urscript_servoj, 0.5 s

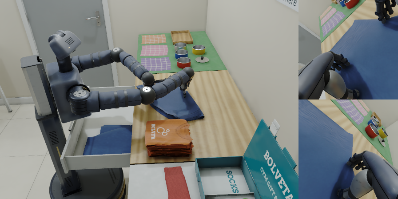R joints 86 17 -79 36 109 -68 -58, 724 -112 155, 7 0 -100, 32 95 2, 68, tips 15 6 125, 21 88 125, 4 89 125, -13 90 121, -28 91 108. L joints 99 -13 -102 69 -101 110 -41, 526 -74 156, 1 2 -100, -47 -88 -2, 68, tips 15 -5 124, 21 -88 126, 4 -88 125, -13 -89 121, -28 -90 109. Torso joints 540. Base. Camera -16 -1349 1052, 31 77 -55, 91 -40 -5
servoj([1.5095, 0.2886, -1.3745, 0.6367, 1.9076, -1.1834, -1.0206]) # right
rq_move(75) # right
set_thumb([0.015, 0.006, 0.125]) # right
set_index([0.021, 0.088, 0.125]) # right
set_middle([0.004, 0.089, 0.125]) # right
set_ring([-0.013, 0.090, 0.121]) # right
set_little([-0.028, 0.091, 0.108]) # right
servoj([1.7359, -0.2183, -1.7857, 1.2040, -1.7558, 1.9163, -0.7193]) # left
rq_move(74) # left
set_thumb([0.015, -0.005, 0.124]) # left
set_index([0.021, -0.088, 0.126]) # left
set_middle([0.004, -0.088, 0.125]) # left
set_ring([-0.013, -0.089, 0.121]) # left
set_little([-0.028, -0.090, 0.109]) # left
set_torso([0.540])
set_base([0.000, 0.000, 0.0000])

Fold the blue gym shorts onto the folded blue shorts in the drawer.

servoj([1.4844, 0.2739, -1.3669, 0.6086, 1.9023, -1.1712, -1.0465]) # right
rq_move(74) # right
set_thumb([0.015, 0.005, 0.125]) # right
set_middle([0.004, 0.090, 0.125]) # right
servoj([1.7198, -0.2227, -1.7983, 1.1951, -1.7638, 1.9037, -0.7189]) # left
rq_move(73) # left
set_little([-0.028, -0.091, 0.109]) # left
set_base([0.000, 0.000, -0.0001])
